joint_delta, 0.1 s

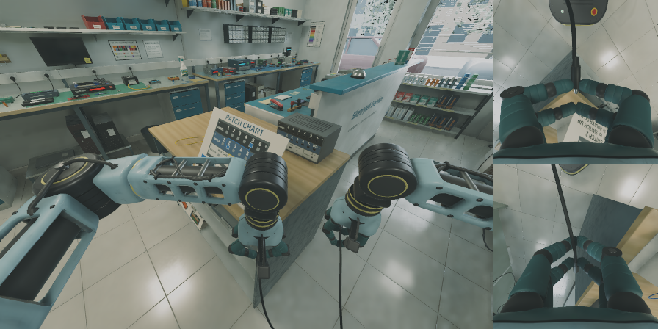R joints 100 66 -87 133 95 -97 7, 369 -220 972, 10 -6 -99, 50 87 0, 0, tips 18 -3 132, 19 7 132, -19 9 131, -19 -9 131. L joints 93 15 -82 114 94 -97 9, 332 -20 970, 5 0 -100, 0 100 0, 5, tips 19 11 108, 19 -11 108, -19 -6 107, -19 6 107. Torso joints 642. Base. Camera 139 2 1357, 80 2 -60, 2 -100 0

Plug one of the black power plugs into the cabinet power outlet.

R500500500500500500500501t500518490i500473484m500477487r500523487 L500500500499500500500495t500497499i500504497m500503498r500497498 B516447544
